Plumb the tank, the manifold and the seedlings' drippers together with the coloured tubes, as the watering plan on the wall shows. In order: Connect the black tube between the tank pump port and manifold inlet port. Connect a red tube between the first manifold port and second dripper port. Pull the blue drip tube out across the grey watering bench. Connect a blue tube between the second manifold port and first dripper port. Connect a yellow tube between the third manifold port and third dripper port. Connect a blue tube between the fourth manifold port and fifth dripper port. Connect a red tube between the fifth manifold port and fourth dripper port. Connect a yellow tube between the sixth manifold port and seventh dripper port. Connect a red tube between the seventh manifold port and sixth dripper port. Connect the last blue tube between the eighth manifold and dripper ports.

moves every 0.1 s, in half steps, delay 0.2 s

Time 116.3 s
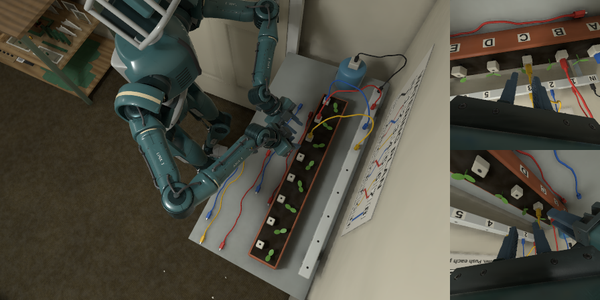C566 R524758361558580518454513588027e439704301 L531770381561575474565471570026e507713468

R474530489483490522500 L502518527526522511500e503482507
R477532486483490522500 L503522529527522513500
R477532486483490522500 L503522529528522510500
R479532485483490522500 L503522529528522510500
R479532485482490520500 L504520531526522511500
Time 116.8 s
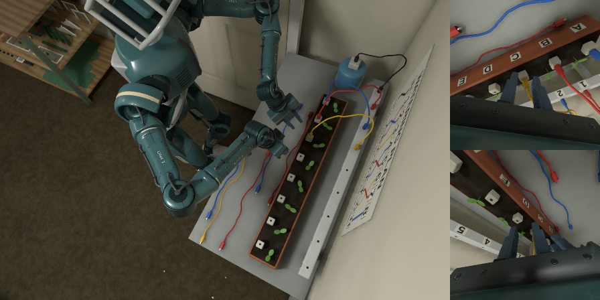C566 R515765358538592509443516580027e441702301 L531775389548586483581464545026e508710470

R479530485482490520500 L504518531526522511500
R477530486483490522500 L504520531528522510500
R478530483483490522500 L503520529529522512500
R478530483482490520500 L504520531527522513500
R479530485482490520500 L504518531526522511500
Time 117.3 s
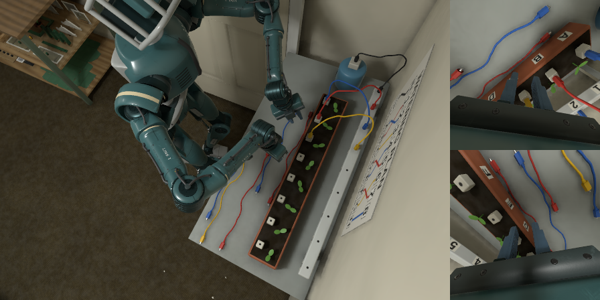C566 R508774353517598495431515570027e448702305 L532781398536593500593465514026e508709470

R479528485482490520500 L504518531528522510500
R478528483482490520500 L504518531528522510500
R479528485483490522500 L504518531526522511500
R479526485483490522500 L504518531526522511500
R479526485482490520500e526502522 L504518531528522510500e496500478
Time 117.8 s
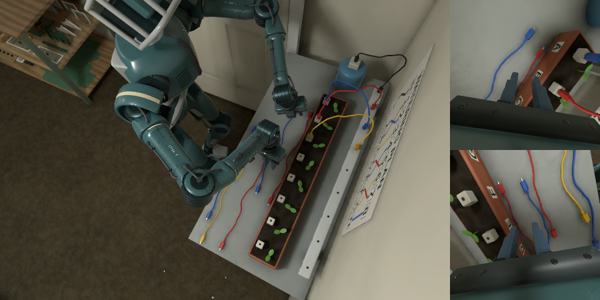C566 R502783349498598479421511561027e454704310 L533786407528594518596475485026e507710467

R478528483482490520500 L506518530528522510500
R480526482482490520500 L506516532526522511500
R481526486484490519500 L506516530526520511500
R483524485486490519500 L507514527525520509500
R485518489489492515500 L504512522520516507500
